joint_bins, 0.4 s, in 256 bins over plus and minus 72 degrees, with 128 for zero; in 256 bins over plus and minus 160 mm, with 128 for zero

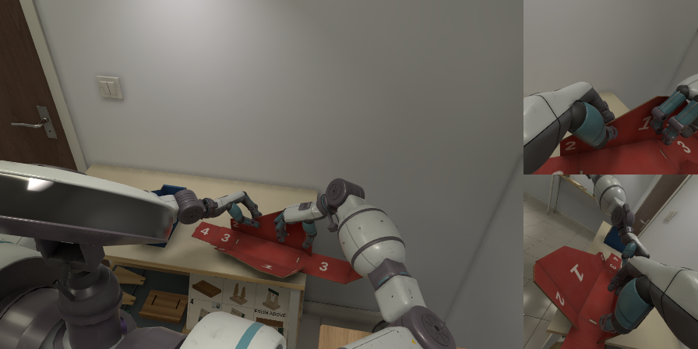R joints 65 32 -54 78 91 -70 -59, 737 -88 915, 1 8 -100, 4 100 8, 55, tips 22 20 153, 30 96 155, 6 95 154. L joints 63 42 -72 87 58 -17 57, 788 58 900, 8 -72 -69, -99 3 -15, 0, tips 22 -47 152, 30 -65 155, 6 -64 154. Torso joints 542. Base. Camera -171 -314 1913, 74 27 -62, 34 -94 0

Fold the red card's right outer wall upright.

125 137 130 135 131 129 124 119 128 128 128 128 128 128 128 128 128 130 128 127 128 132 125 128 0 128 128 128 128 128 128 128 128 128 128 128 128 128
